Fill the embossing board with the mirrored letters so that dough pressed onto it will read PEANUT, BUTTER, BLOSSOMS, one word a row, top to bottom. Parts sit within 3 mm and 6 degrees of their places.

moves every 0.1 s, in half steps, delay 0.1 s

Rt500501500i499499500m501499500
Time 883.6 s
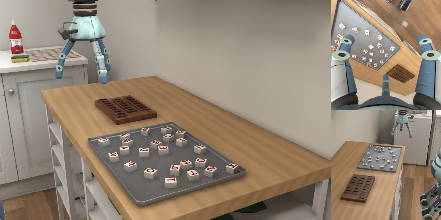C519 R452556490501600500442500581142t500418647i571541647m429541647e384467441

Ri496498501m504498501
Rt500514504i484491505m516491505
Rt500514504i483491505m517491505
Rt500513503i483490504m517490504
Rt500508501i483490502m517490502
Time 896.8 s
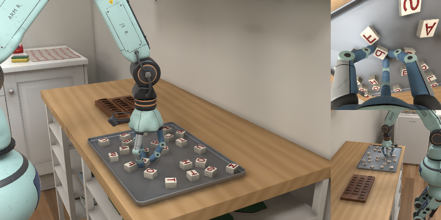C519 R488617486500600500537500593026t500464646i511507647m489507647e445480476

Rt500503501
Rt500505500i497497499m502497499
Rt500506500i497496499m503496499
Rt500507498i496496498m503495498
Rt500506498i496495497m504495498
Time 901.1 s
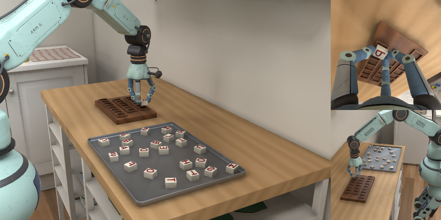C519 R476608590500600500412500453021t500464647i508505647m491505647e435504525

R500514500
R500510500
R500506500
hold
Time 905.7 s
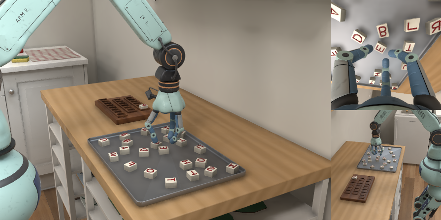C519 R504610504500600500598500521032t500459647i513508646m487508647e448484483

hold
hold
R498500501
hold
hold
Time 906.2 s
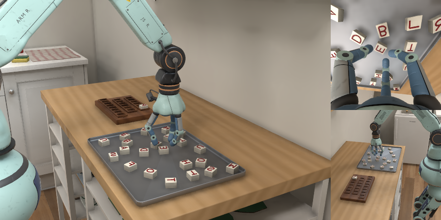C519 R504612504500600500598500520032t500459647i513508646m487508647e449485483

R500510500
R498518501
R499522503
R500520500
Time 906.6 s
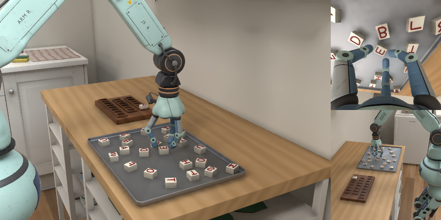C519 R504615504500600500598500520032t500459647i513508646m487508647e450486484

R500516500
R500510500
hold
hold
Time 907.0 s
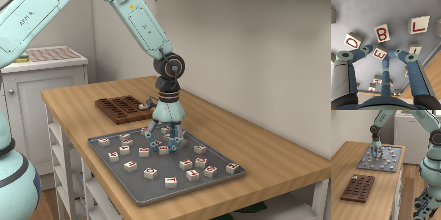C519 R504617504500600500598500520032t500459647i513508646m487508647e451488484

hold
Rt500506500i497499500m503499500
hold
Rt500506500i497499500m503498500
Ri498498500m503498500
Rt500503500i498498500
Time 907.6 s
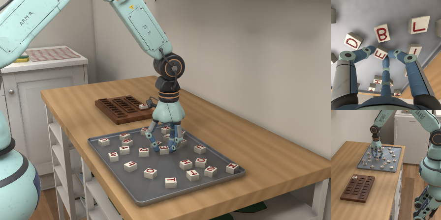C519 R504617504500600500598500520025t500464647i511507647m489507647e451488484

Rt500505499i498498500m503497499
Rt500506499i498498500
Rt500507498i498497500m503496498
Rm503495498
Ri497496498
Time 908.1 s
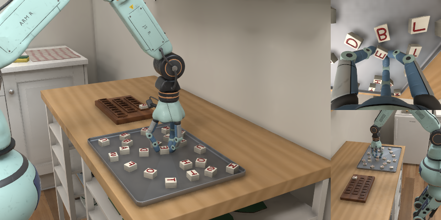C519 R504617504500600500598500520022t500466647i510506648m491506647e451488484

Ri496495497m504494497
hold
R500498500
R500486500
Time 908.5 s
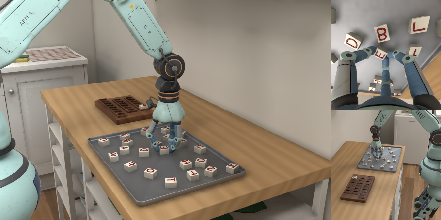C519 R504617504500600500598500520021t500466647i509506647m491505647e451488484

R499472503
R494458520500498500500
R489450545500496500500
R483456570500494500500
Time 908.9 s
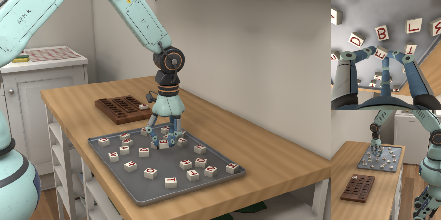C519 R503610507500600500598500521021t500465647i509505647m491505647e446483485

R477466593498492501500
R473480610498490501500
R470494619500490500500
R469500622502490499500
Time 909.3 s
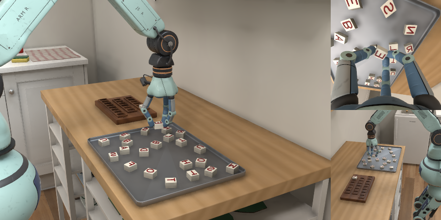C519 R498604525500600499597500526021t500465647i509505647m491505647e443483492

R469500625503488501500
R467500626501488502500
R469502622501490502500
R469502625503488501500
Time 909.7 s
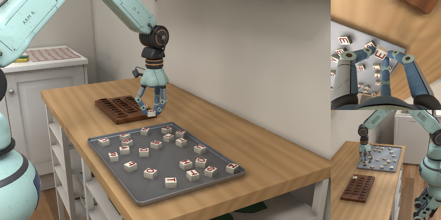C519 R490604556500600499594500535021t500465647i509505647m491505647e440491508

R470500624502488499500
R471502621502490499500
R469506615503490501500
R475510597501492502500
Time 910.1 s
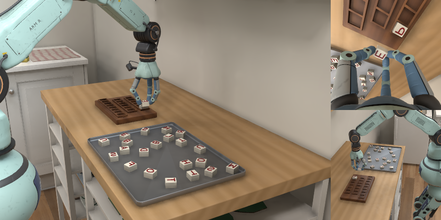C519 R483604583500600499590500543021t500465647i509505647m491505647e437503522

R481512577502492499500
R487510554
R492506531502498499500
R497506514
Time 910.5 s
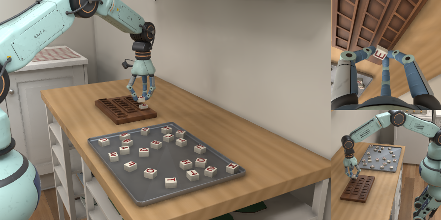C519 R479606599500600500588500547021t500465647i509505647m491505647e436513530

R500506504
hold
R502502499
hold
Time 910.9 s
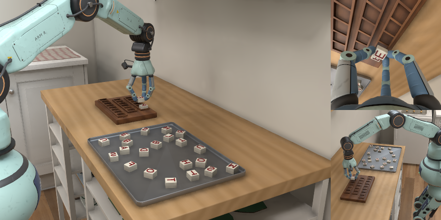C519 R479607600500600500588500547021t500465647i509505647m491505647e436513530

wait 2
R500508500500498500500
R500514500
R500518500
R500518500
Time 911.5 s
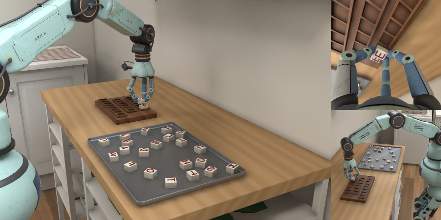C519 R479609600500600500588500548021t500465647i509505647m491505647e437515531

R500514500
R500510500
hold
hold
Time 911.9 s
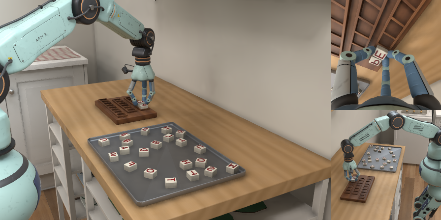C519 R479612600500600500588500548020t500465647i508505647m491505647e437516531

hold
Rt500494500i503501500m497501500
hold
Rt500494500
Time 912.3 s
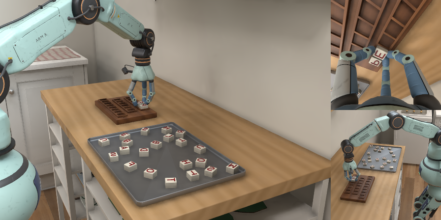C519 R479612600500600500588500548024t500462647i509505647m490505647e437516531

Rt500494500i502502500m497502500
Rt500498500i503502500
hold
Rt500502500
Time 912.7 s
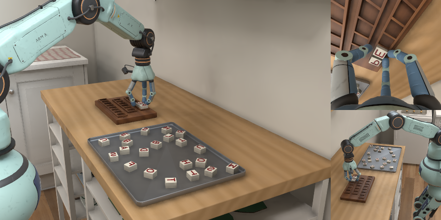C519 R479612600500600500588500548031t500457647i512507647m488507647e437516531

hold
hold
R501486502
R503470498
R500462478
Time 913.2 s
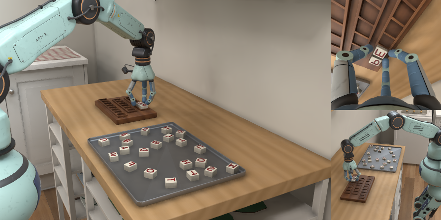C519 R479611600500600500588500548032t500458647i514508647m487507647e437515531

R497464454498502501500
R497478428500506500500
R495492408500508500500
R493498390498508501500
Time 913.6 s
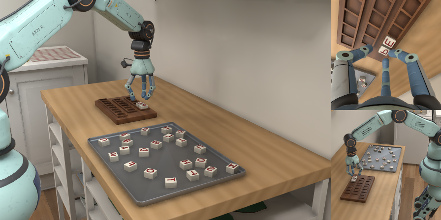C519 R479604590501600500589499546032t500458647i514508647m487507647e436504524

R493500378498508501500
R492500377498510501500
R491498375498510501500
R492500374498510501500
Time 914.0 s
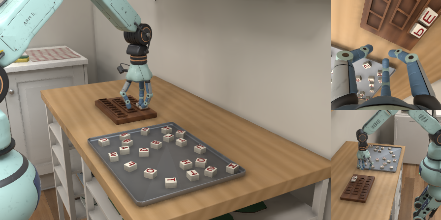C519 R477604561500600500592500539032t500458647i514508647m487507647e434485506

R494500376498510501500
R492500374498510501500
R492500377498508501500
R493506378498508501500
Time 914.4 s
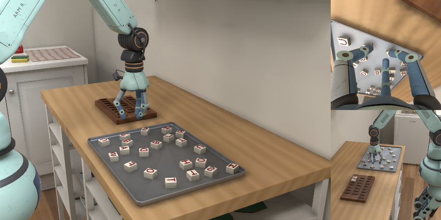C519 R476604533500600501595500532032t500458647i514508647m487507647e431476492

R494514385498508501500
R495520403497508499500
R496524424497506499500
R496524450498504501500
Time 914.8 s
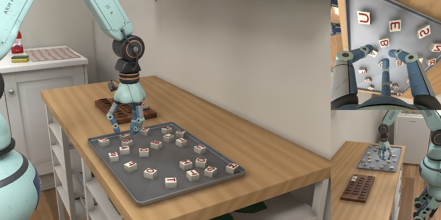C519 R474607510500600501596500527032t500458647i514508647m487507647e432473483

R498522471
R500516486
R500510496
hold
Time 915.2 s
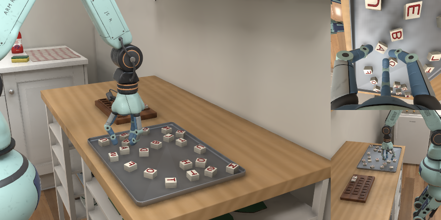C519 R474611504499600500597500525032t500458647i514508647m487507647e434474483

hold
hold
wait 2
R502510503500504500500
R502518503
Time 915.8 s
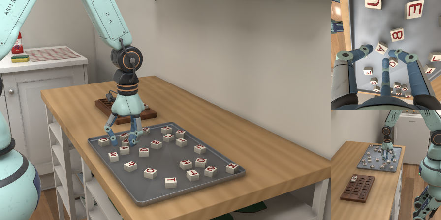C519 R474612504500600500597500525032t500458647i514508647m487507647e434474483

R501520502500502500500
R501518502
R500514500
R500510500
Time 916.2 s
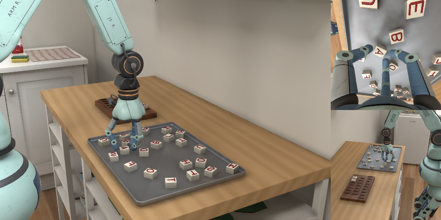C519 R474616504500600500597500523032t500458647i514508647m487507647e438477485

hold
hold
hold
Rt500507500i497498500m503499500
hold
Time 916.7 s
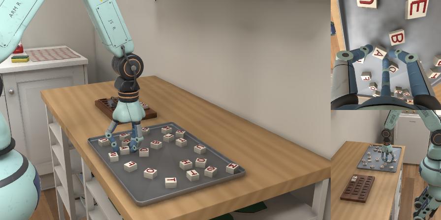C519 R474617504500600500597500523030t500460647i513508647m487507647e438478485

Rt500506500
Ri497498500m503498500
Rt500504499
Rt500505499m502497500
Rt500506499i497498500m502497500
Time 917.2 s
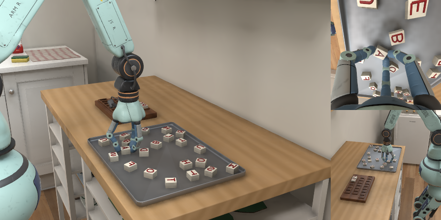C519 R474617504500600500597500523024t500465647i511506647m490506647e438478485

Rt500507498i497497499m503496499
Ri496496498m503495498
Ri496495497
Rm503494497
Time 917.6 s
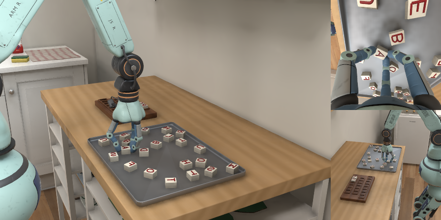C519 R474617504500600500597500523022t500466647i510506648m490506648e438478485

hold
R500498500
R500486500
R499472503
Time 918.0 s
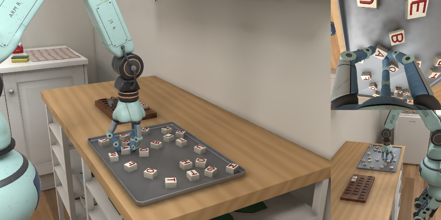C519 R474617504500600500597500523021t500466647i509506647m490505647e438477485

R500458522
R502452547500498500500
R502456577500494500500
R502466599500492500500
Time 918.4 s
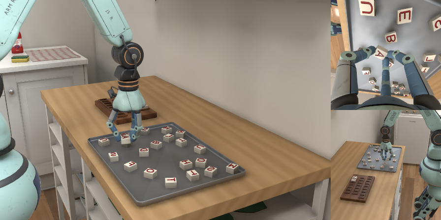C519 R475608509500600500597500524021t500466647i509506647m490505647e432474484

R501482616500492500500
R503494629500490500500
R502500632501490502500
R503500634503490501500
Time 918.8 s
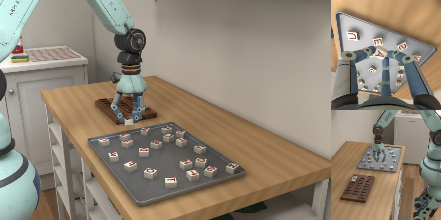C519 R475603538500600499595500531021t500466647i509506647m490505647e432479498

R502502632502490499500
R502502632502490499500
R503502634503490501500
R504502631503490501500
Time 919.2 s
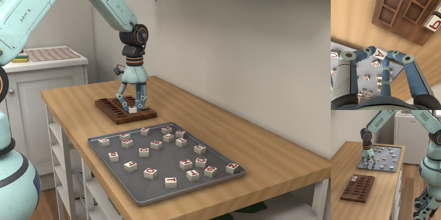C519 R475603567500600499592500538021t500466647i509506647m490505647e433491514

R504504628502490499500
R503506622502492499500
R502510603503492501500
R503514582503494501500
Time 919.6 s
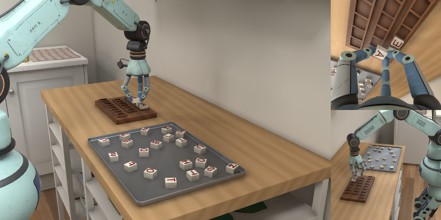C519 R475604595500600499590500544021t500466647i509506647m490505647e434508528

R503512556502496499500
R502508532
R501506516
R500508504
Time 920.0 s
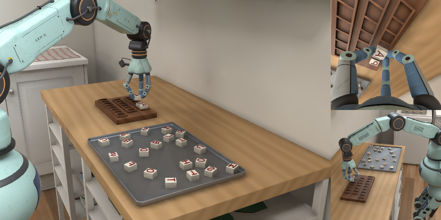C519 R475606606500600499589500547021t500466647i509506647m490505647e434518534

hold
hold
hold
hold
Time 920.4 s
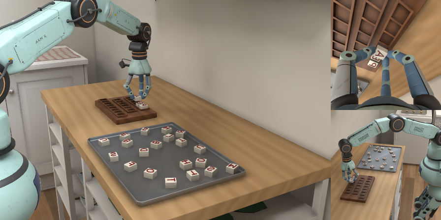C519 R475607606500600500589500547021t500466647i509506647m490505647e434518534

R500502500
hold
R500500500
hold
R500500500500498500500
R500506500
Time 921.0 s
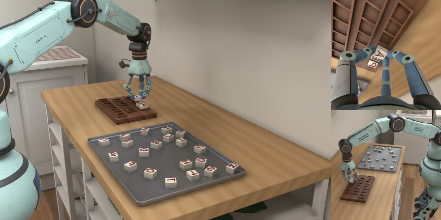C519 R475607606500600500588500547021t500466647i509506647m490505647e434518534

R500514500500496500500
R500518500
R500516500
R500514500
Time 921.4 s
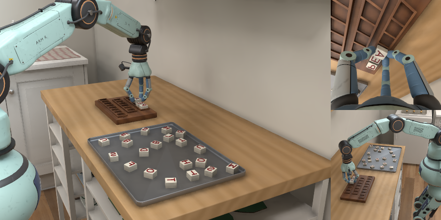C519 R475610606500600500587500549021t500466647i509506647m490505647e435519534

R500510500
hold
hold
Rt500494500i503501500m497501500
hold
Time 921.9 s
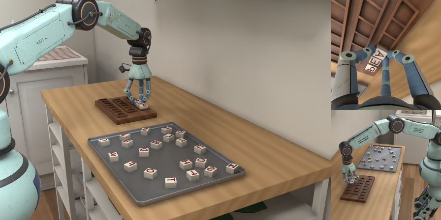C519 R475612606500600500587500549021t500465647i509506647m490505647e435520535

Rt500494500
Rt500494500i503502500m497502500
Rt500497500i501501500m498501500
Rt500499500m499501500
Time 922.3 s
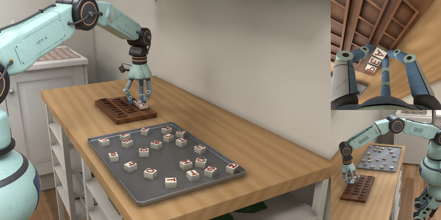C519 R475612606500600500587500549032t500457647i512507647m487507647e435520535

Rt500501500
Rt500502500
Ri501500500
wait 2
R503486501
R506470498
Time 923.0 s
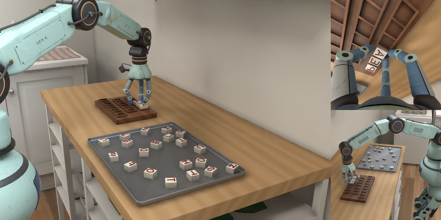C519 R475612606500600500587500549032t500459647i513507647m487507647e435520535

R512462482500498500500
R518462462500494500500
R530474436500490500500
R540492417500488500500
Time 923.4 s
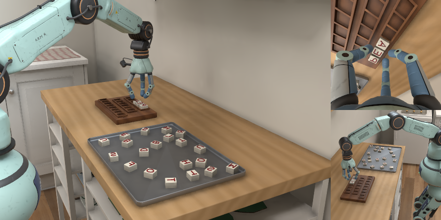C519 R479604600501600500586499551032t500459647i513507647m487507647e436511529

R547500403498486501500
R550500394498484501500
R551500391500482500500
R553500390500482500500
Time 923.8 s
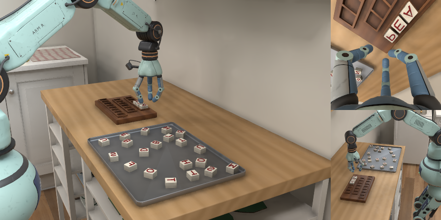C519 R489604578500600500579500561032t500459647i513507647m487507647e441500516

R552506393498484501500
R548514400498484501500
R540522415500488500500
R532524432500490500500
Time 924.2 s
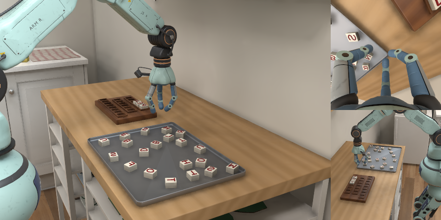C519 R501606555500600501571500571032t500459647i513507647m487507647e447495506

R521522455499492498500
R511520474
R506516487
R502510496498500501500
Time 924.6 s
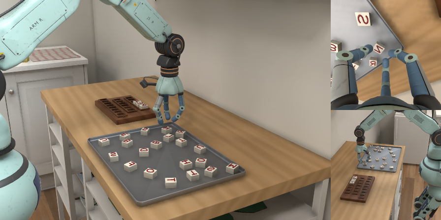C519 R505611546500600500568500574032t500459647i513507647m487507647e449496503

hold
hold
hold
hold
hold
